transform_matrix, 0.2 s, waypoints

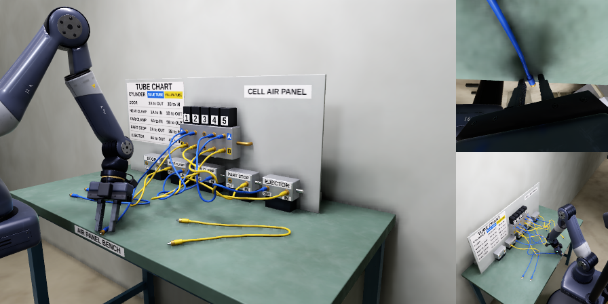R 296 -157 15, -41 -24 -88, 52 -86 0, 28. Base. Camera -160 -943 390, 77 61 -20, 62 -79 -1
matrix: 0.751 0.517 -0.410 0.296 0.456 -0.856 -0.244 -0.157 -0.478 -0.004 -0.879 0.015; gripper: 0.028
base: 0.000 0.000 0.000

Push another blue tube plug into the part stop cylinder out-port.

matrix: 0.754 0.517 -0.404 0.296 0.458 -0.856 -0.240 -0.157 -0.470 -0.004 -0.882 0.014; gripper: 0.000
